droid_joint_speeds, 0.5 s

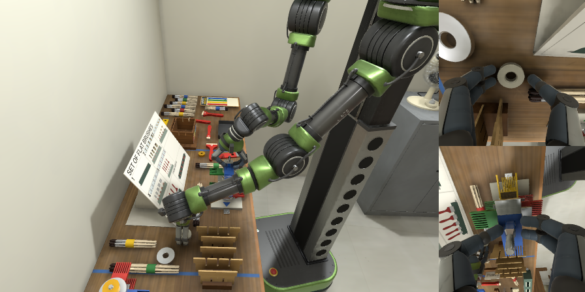R joints -45 4 111 -33 -91 -130, 425 42 177, 0 0 -100, -98 22 0, 25, tips 0 -21 129, 12 21 131, -12 21 130. L joints 4 33 41 37 -90 64, 617 191 18, 0 0 -100, -28 -96 0, 53, tips 0 36 145, 12 -35 146, -12 -34 146. Torso joints 723. Base. Camera 642 749 808, -19 -79 -59, -98 21 4

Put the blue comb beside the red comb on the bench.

[0.00, 0.05, 0.10, 0.00, -0.13, -0.08, 0.92, 0.000, 0.000, 0.000, 0.000, 0.000, -0.002, 0.000, 0.000, 0.000, 0.00, 0.00, 0.00, 0.00, 0.00, 0.00, 0.58, 0.000, 0.000, 0.000, 0.000, 0.000, 0.000, 0.000, 0.000, 0.000, 0.000, 0.000, 0.000, 0.000]
